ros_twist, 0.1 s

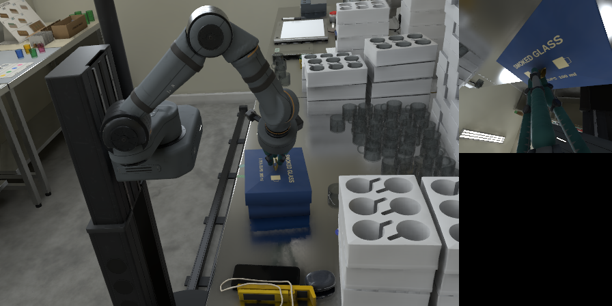R 371 66 118, -6 57 -82, 0 -82 -57, 16. Base. Camera 376 -1042 796, -11 86 -50, 99 6 -11

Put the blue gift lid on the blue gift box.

twist: {linear: {x: -0.005, y: 0.003, z: -0.058}, angular: {x: 0.04, y: -0.10, z: 0.01}}
gripper: {position: 0.000}
cmd_vel: {linear: {x: 0.000, y: 0.000}, angular: {z: 0.00}}
